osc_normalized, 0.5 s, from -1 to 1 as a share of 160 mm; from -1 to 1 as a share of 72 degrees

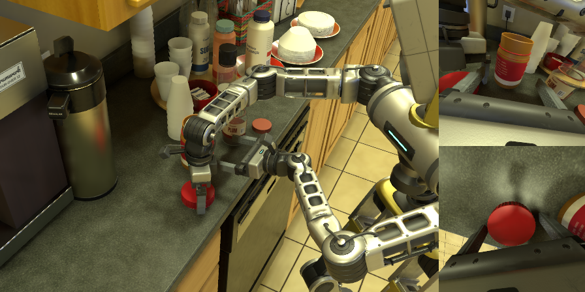R 544 -163 16, 1 0 -100, -13 -99 0, 110. L 447 -234 83, 69 -70 -17, -71 -70 1, 108. Camera 772 701 934, -24 -73 -64, -96 28 3

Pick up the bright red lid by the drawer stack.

[0.001, -0.001, -0.002, 0.000, 0.000, 0.000, -0.38, 0.000, 0.000, 0.000, 0.000, 0.000, 0.000, -0.97]
